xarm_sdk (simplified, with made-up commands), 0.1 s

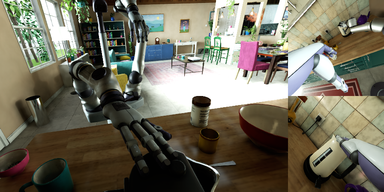R 840 -220 152, 49 -13 -86, 87 4 49, 38, tips 61 114 82, 34 161 103, 6 176 102, -22 160 106. L 309 85 385, 0 0 -100, -99 13 0, 106, tips 17 12 136, 28 -115 137, 5 -116 138, -18 -116 134. Camera 1046 -317 415, -79 46 -41, 52 85 -5
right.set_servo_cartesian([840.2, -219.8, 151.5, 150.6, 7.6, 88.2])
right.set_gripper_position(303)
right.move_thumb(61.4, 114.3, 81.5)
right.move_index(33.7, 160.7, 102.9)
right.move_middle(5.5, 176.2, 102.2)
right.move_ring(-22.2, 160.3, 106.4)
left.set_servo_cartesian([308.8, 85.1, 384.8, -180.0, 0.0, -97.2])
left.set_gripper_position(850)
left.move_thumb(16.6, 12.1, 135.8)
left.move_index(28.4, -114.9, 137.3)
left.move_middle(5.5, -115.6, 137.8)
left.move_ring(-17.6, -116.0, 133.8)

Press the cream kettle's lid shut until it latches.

right.set_servo_cartesian([835.5, -219.3, 132.2, 153.0, 8.0, 88.7])
right.set_gripper_position(187)
right.move_thumb(61.0, 114.3, 81.8)
right.move_index(33.1, 158.9, 105.2)
right.move_middle(5.5, 166.4, 115.1)
right.move_ring(-22.3, 159.6, 107.0)
left.set_servo_cartesian([309.5, 85.1, 384.7, -180.0, 0.0, -97.2])
